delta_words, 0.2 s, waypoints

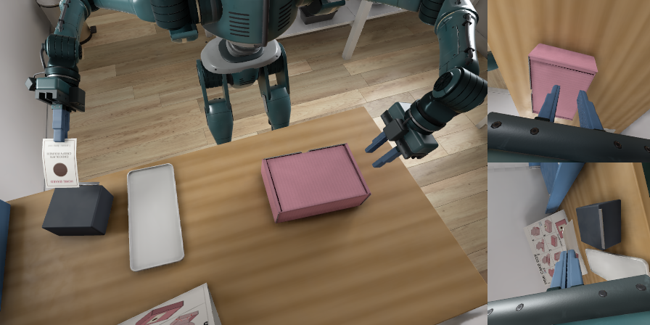R -422 530 371, 1 42 -91, -3 91 42, 0. L 300 558 335, -32 94 -6, 21 1 -98, 30. Base. Camera 724, 0 87 50, 100 1 0

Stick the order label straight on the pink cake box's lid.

R right 0 tipaway 0 open 1 L right 0 B500500500
